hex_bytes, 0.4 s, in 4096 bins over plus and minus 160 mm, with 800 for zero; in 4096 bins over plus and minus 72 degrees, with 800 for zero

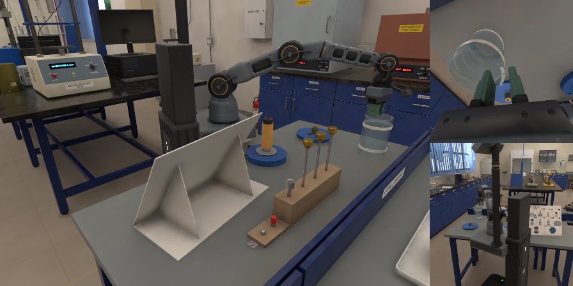R 621 318 1012, 0 100 0, -82 0 -58, 26. Base. Camera 1334, -1 39 92, 100 3 0

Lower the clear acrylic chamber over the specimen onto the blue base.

8047FE863800800800B9B800800800
